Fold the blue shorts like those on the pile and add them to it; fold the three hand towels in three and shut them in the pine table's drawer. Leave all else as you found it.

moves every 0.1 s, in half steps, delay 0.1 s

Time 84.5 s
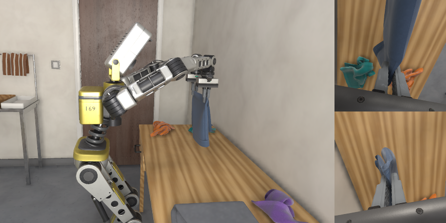C514 R556569582500600500402500480007e511522525 L546569634500600500401500484009e483534663

hold
hold
R498496499
hold
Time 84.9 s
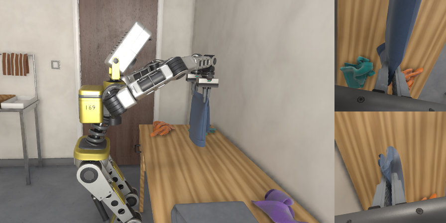C514 R556570582500600500402500480007e511522525 L546569634500600500401500483009e483534663

hold
hold
hold
hold
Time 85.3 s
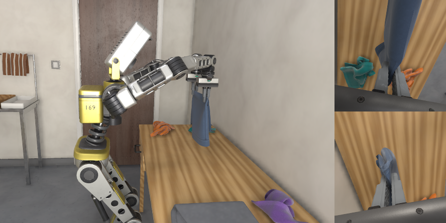C514 R556569582500600500402500480007e511522525 L546569634500600500401500483009e483534662

hold
hold
hold
hold
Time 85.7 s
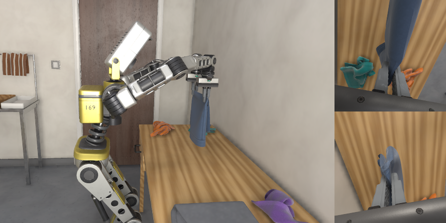C514 R556569582500600500402500480007e511522525 L546569634500600500401500483009e483534662

hold
hold
hold
hold
